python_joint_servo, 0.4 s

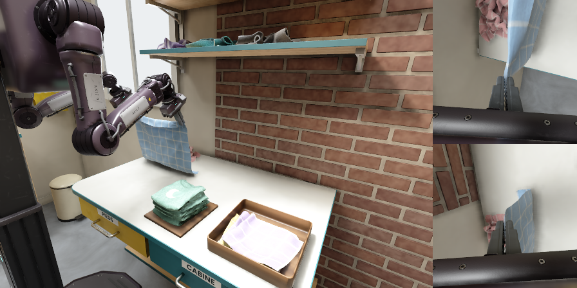R joints -8 9 -11 125 -1 -85 -75, 483 -181 303, 52 0 -85, -85 -1 -52, 2. L joints -8 8 -7 125 -17 -85 -61, 482 177 303, 52 0 -85, -85 -1 -52, 2. Torso joints 943. Base. Camera -241 -862 530, 79 53 -32, 56 -83 1
right.servo_j([-0.138, 0.156, -0.187, 2.182, -0.018, -1.480, -1.318])
right.gripper.move(0.002)
left.servo_j([-0.134, 0.142, -0.130, 2.182, -0.303, -1.481, -1.073])
left.gripper.move(0.002)
torso.move(0.943)
base.move(0.000, 0.000, 0.000)

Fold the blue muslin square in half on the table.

right.servo_j([-0.325, 0.200, -0.201, 2.243, -0.014, -1.448, -1.281])
right.gripper.move(0.000)
left.servo_j([-0.319, 0.191, -0.143, 2.243, -0.301, -1.449, -1.031])
left.gripper.move(0.000)
